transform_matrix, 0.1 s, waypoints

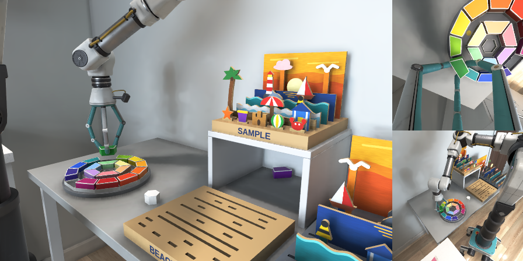R 464 88 68, 0 0 -100, -92 39 0, 38, tips 0 -24 199, 25 14 200, -21 11 198. Base. Camera -278 -513 346, 91 35 -24, 35 -94 -2
matrix: -0.391 -0.921 0.000 0.464 -0.921 0.391 0.004 0.088 -0.004 0.001 -1.000 0.068; gripper: 0.038; thumb: 0.000 -0.024 0.199; index: 0.025 0.014 0.200; middle: -0.021 0.011 0.198
base: 0.000 0.000 0.000

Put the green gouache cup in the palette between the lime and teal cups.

matrix: -0.398 -0.918 0.000 0.464 -0.918 0.398 0.004 0.088 -0.003 0.002 -1.000 0.062; gripper: 0.023; thumb: 0.000 -0.021 0.198; index: 0.016 0.008 0.197; middle: -0.016 0.011 0.197
